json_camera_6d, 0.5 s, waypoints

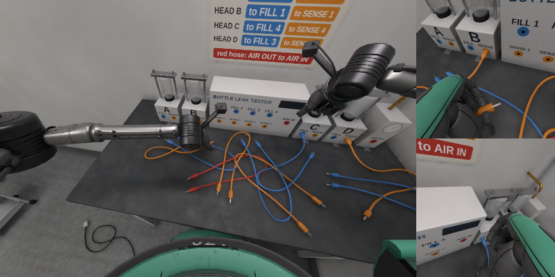R 304 -84 453, -15 43 89, 82 -44 36, 13, tips 18 27 107, 17 67 108, 7 43 74, -10 40 66, -21 40 59. L 0 30 542, 44 55 71, 52 49 -70, 1, tips 18 -35 106, 19 -57 108, 6 -45 62, -10 -43 56, -22 -42 51. Base. Head 0 47. Camera 1349, 0 -63 -78
{"right": {"position": [0.304, -0.084, 0.453], "rotation": [-0.548, -0.784, 0.291, 0.823, -0.443, 0.356], "gripper": 0.013, "thumb": [0.018, 0.027, 0.107], "index": [0.017, 0.067, 0.108], "middle": [0.007, 0.043, 0.074], "ring": [-0.010, 0.040, 0.066], "little": [-0.021, 0.040, 0.059]}, "left": {"position": [0.000, 0.030, 0.542], "rotation": [0.738, -0.671, 0.071, 0.515, 0.493, -0.701], "gripper": 0.001, "thumb": [0.018, -0.035, 0.106], "index": [0.019, -0.057, 0.108], "middle": [0.006, -0.045, 0.062], "ring": [-0.010, -0.043, 0.056], "little": [-0.022, -0.042, 0.051]}, "base": [0.000, 0.000, 0.000], "head": [0.001, 0.821]}

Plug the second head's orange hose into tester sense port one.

{"right": {"position": [0.304, -0.084, 0.453], "rotation": [-0.549, -0.784, 0.291, 0.822, -0.443, 0.357], "gripper": 0.013, "thumb": [0.018, 0.027, 0.107], "index": [0.017, 0.068, 0.107], "middle": [0.007, 0.043, 0.074], "ring": [-0.010, 0.040, 0.065], "little": [-0.021, 0.040, 0.059]}, "left": {"position": [0.027, 0.007, 0.573], "rotation": [0.255, -0.922, 0.291, 0.874, 0.092, -0.477], "gripper": 0.000, "thumb": [0.021, -0.056, 0.092], "index": [0.024, -0.036, 0.093], "middle": [0.006, -0.045, 0.062], "ring": [-0.010, -0.043, 0.055], "little": [-0.021, -0.041, 0.051]}, "base": [0.000, 0.000, 0.000], "head": [0.001, 0.820]}
